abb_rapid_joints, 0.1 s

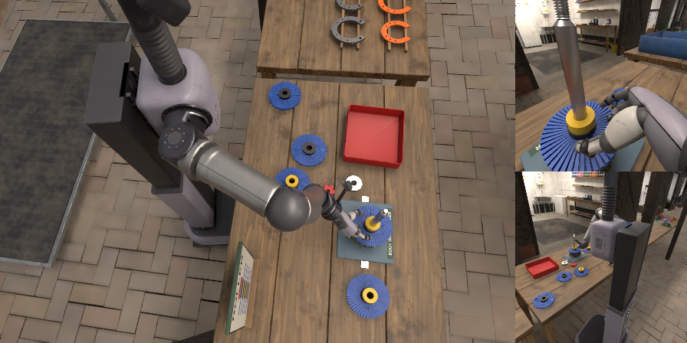R joints 103 39 20 105 16 66 31, 535 -289 114, 74 14 -66, 18 -98 0, 43, tips 13 1 105, 12 77 105, 5 36 62, -9 34 55. Torso joints 846. Base. Camera 282 -510 1141, -6 38 -92, 100 -3 -8
MoveAbsJ [102.7,38.6,20.1,104.9,16.1,65.9,31.3], vmax, fine, tool0;
g_MoveTo 42.9;
Set_thumb [12.9,1.2,104.6];
Set_index [12.4,77.4,105.4];
Set_middle [5.5,36.2,62.4];
Set_ring [-8.7,33.5,55.0];
Set_torso [845.6];
Set_base [0.0,0.0,0.0];

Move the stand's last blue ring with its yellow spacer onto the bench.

MoveAbsJ [98.1,35.2,22.5,97.5,17.8,63.1,31.3], vmax, fine, tool0;
Set_thumb [12.9,0.8,104.5];
Set_index [12.5,77.6,105.4];
Set_middle [5.5,36.2,62.5];
Set_ring [-8.7,34.0,54.3];
Set_base [0.0,-0.2,0.0];
